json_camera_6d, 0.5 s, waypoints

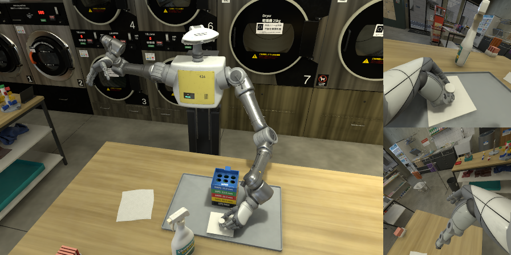R -522 -266 1555, 9 93 -37, -96 18 22, 104, tips 9 -10 133, 25 112 135, 7 113 135, -11 113 131. L 142 434 1279, -70 48 53, 25 -53 81, 14, tips 15 -28 134, 17 -68 135, 7 -48 74, -10 -43 66. Base. Camera 1876, -4 -84 -55
{"right": {"position": [-0.522, -0.266, 1.555], "rotation": [-0.272, -0.335, -0.902, -0.958, 0.178, 0.223], "gripper": 0.104, "thumb": [0.009, -0.010, 0.133], "index": [0.025, 0.112, 0.135], "middle": [0.007, 0.113, 0.135], "ring": [-0.011, 0.113, 0.131]}, "left": {"position": [0.142, 0.434, 1.279], "rotation": [-0.669, -0.697, -0.258, 0.245, -0.535, 0.809], "gripper": 0.014, "thumb": [0.015, -0.028, 0.134], "index": [0.017, -0.068, 0.135], "middle": [0.007, -0.048, 0.074], "ring": [-0.010, -0.043, 0.066]}, "base": [0.000, 0.000, 0.000]}

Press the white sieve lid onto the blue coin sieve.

{"right": {"position": [-0.521, -0.266, 1.555], "rotation": [-0.271, -0.336, -0.902, -0.959, 0.178, 0.222], "gripper": 0.104, "thumb": [0.009, -0.010, 0.133], "index": [0.025, 0.112, 0.135], "middle": [0.007, 0.113, 0.135], "ring": [-0.011, 0.113, 0.131]}, "left": {"position": [0.140, 0.405, 1.259], "rotation": [-0.670, -0.696, -0.259, 0.245, -0.537, 0.807], "gripper": 0.000, "thumb": [0.016, -0.047, 0.129], "index": [0.020, -0.050, 0.129], "middle": [0.007, -0.048, 0.068], "ring": [-0.011, -0.045, 0.061]}, "base": [0.000, 0.000, 0.000]}
